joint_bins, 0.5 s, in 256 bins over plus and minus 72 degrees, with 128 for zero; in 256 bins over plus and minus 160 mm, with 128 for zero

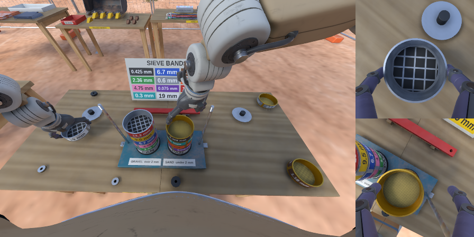R joints 122 1 -101 106 -68 11 -100, 368 -21 202, 23 11 -97, 46 -89 1, 120, tips 0 -69 146, 0 68 147. L joints 106 70 -119 118 -72 -27 -94, 376 485 73, 32 26 -91, 64 -77 1, 101, tips 0 60 147, 0 -57 147. Torso joints 469. Base. Camera 97 5 545, 60 1 -80, 2 -100 0

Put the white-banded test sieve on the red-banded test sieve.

127 149 113 119 133 127 109 242 128 128 128 128 128 128 163 91 114 143 121 158 172 175 128 128 128 128 128 128 128 128 128 128
